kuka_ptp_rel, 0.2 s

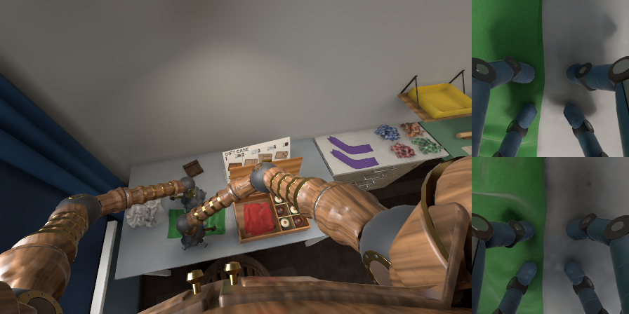R joints -5 46 -117 72 49 -58 -30, 352 161 19, -1 0 -100, -65 76 1, 60, tips 0 -40 179, 39 0 179, 0 40 179, -40 0 179. L joints 37 51 -125 76 52 -54 -76, 535 145 21, -1 0 -100, 76 64 -1, 60, tips 0 40 178, 39 0 179, 0 -39 179, -39 0 178. Torso joints 693. Base. Camera 108 -11 1126, 55 -11 -83, -19 -98 0

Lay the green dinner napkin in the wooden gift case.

R: PTP_REL {A1 -0.20, A2 -0.22, A3 0.10, A4 -0.59, A5 0.04, A6 0.30, A7 -0.26}
R: GRIP(60.5)
L: PTP_REL {A1 -0.17, A2 -0.30, A3 0.01, A4 -0.64, A5 0.03, A6 0.33, A7 -0.25}
L: GRIP(59.8)
